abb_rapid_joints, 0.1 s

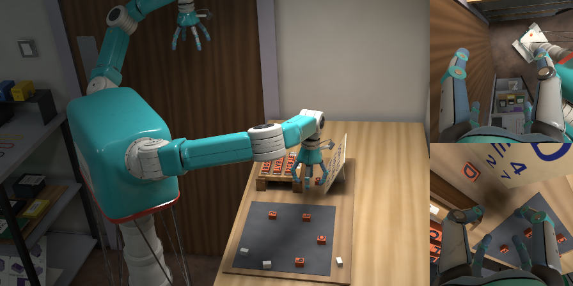R joints 90 57 -95 78 -75 80 -13, 525 -317 82, -10 -5 -99, -66 -75 11, 68, tips 0 -44 123, 37 0 124, 0 37 124, -34 0 123. L joints 126 72 -88 85 -56 111 -47, 420 301 419, 0 0 -100, 0 -100 0, 126, tips 0 73 123, 73 0 123, 0 -73 123, -73 0 123. Torso joints 445. Base. Camera -295 -1533 1092, 33 80 -50, 89 -44 -11
T_ROB_R: MoveAbsJ [90.3,57.2,-94.9,78.4,-74.7,80.4,-12.6], vmax, fine, tool0;
T_ROB_R: g_MoveTo 67.9;
T_ROB_R: Set_thumb [0.0,-44.1,123.3];
T_ROB_R: Set_index [36.8,0.0,123.5];
T_ROB_R: Set_middle [0.0,37.2,123.6];
T_ROB_R: Set_ring [-34.4,0.0,123.4];
T_ROB_L: MoveAbsJ [126.3,71.9,-87.7,84.9,-55.6,110.7,-46.7], vmax, fine, tool0;
T_ROB_L: g_MoveTo 126.1;
T_ROB_L: Set_thumb [0.0,72.7,123.1];
T_ROB_L: Set_index [72.8,0.0,123.1];
T_ROB_L: Set_middle [0.0,-72.8,123.1];
T_ROB_L: Set_ring [-72.8,0.0,123.1];
Set_torso [445.2];
Set_base [0.0,0.0,0.0];

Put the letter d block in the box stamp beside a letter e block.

T_ROB_R: MoveAbsJ [90.6,56.7,-93.9,77.2,-74.0,81.3,-17.2], vmax, fine, tool0;
T_ROB_R: g_MoveTo 48.7;
T_ROB_R: Set_thumb [0.0,-32.6,123.3];
T_ROB_R: Set_index [28.6,0.0,123.5];
T_ROB_R: Set_middle [0.0,28.5,123.6];
T_ROB_R: Set_ring [-29.1,0.0,123.3];
Set_base [0.2,0.0,0.0];
